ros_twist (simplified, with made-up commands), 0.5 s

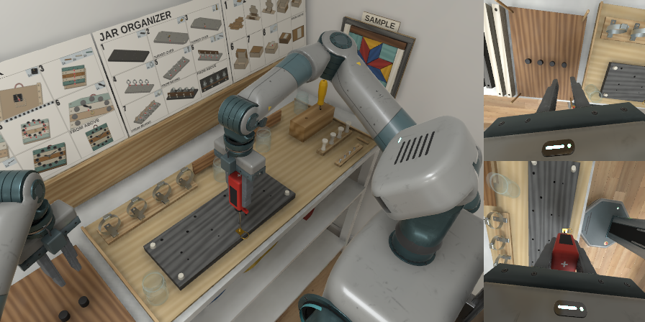R 460 -17 184, 1 0 -100, -100 1 -1, 42. L 562 401 187, 0 0 -100, 26 -97 0, 31. Base. Camera 13 413 887, 52 -51 -68, -70 -71 0

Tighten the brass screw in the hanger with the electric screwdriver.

right_twist: {linear: {x: 0.000, y: 0.001, z: -0.004}, angular: {x: 0.00, y: 0.00, z: 0.00}}
right_gripper: {position: 0.001}
left_twist: {linear: {x: 0.000, y: 0.000, z: 0.000}, angular: {x: 0.00, y: 0.00, z: 0.00}}
left_gripper: {position: 0.031}
cmd_vel: {linear: {x: 0.000, y: 0.000}, angular: {z: 0.000}}
